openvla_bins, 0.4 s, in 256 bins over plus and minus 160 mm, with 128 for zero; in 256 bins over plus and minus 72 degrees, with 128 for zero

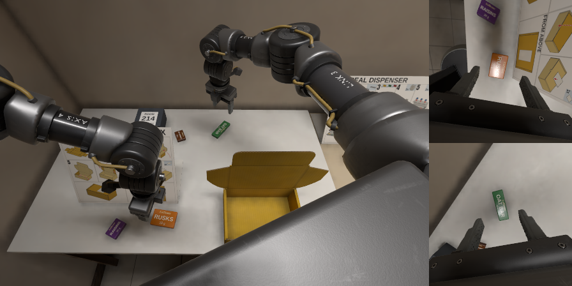R 34 -149 839, 10 46 88, 80 49 -35, 66. L -191 179 605, -17 55 82, 18 -80 57, 76. Base. Camera 756, 0 -58 -81

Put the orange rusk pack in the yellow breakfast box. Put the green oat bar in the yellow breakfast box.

128 143 151 128 128 128 153 128 144 151 128 128 128 177 128 128 128
